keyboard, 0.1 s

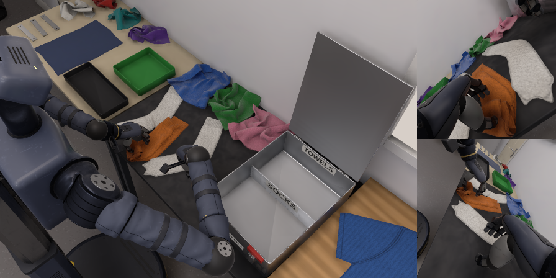R -95 1158 765, 0 100 0, -37 0 93, 53, tips 15 13 124, 21 81 125, 4 81 125, -12 81 122, -27 82 109. L -287 1232 924, 11 99 8, -80 14 -59, 49, tips 15 -11 124, 21 -75 125, 4 -76 125, -13 -76 122, -28 -78 109. Base. Camera 2062, -1 79 61, 100 1 0

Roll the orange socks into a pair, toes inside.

R> x1 L> d1 w1 x4
